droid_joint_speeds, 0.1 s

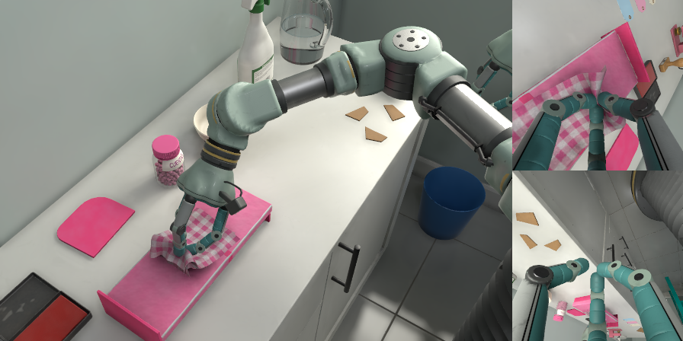R joints 99 7 -85 98 -108 91 80, 427 119 968, 0 31 -95, -97 25 8, 8, tips 0 -21 147, 7 3 146, -7 3 146. L joints 91 8 99 91 43 58 35, 278 683 882, -48 47 -74, -53 52 67, 1, tips 0 9 146, 6 -6 145, -6 -5 145. Torso joints 279. Camera -219 665 1593, 66 -13 -74, -19 -98 0

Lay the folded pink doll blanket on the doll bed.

[0.00, 0.00, 0.00, 0.00, 0.00, 0.00, 0.00, 0.96, 0.000, 0.000, 0.000, 0.000, 0.000, 0.000, 0.000, 0.000, 0.000, -0.03, 0.00, 0.02, 0.00, 0.04, -0.02, 0.01, 1.00, 0.000, 0.000, 0.000, 0.000, 0.000, 0.000, 0.000, 0.000, 0.000, 0.000]
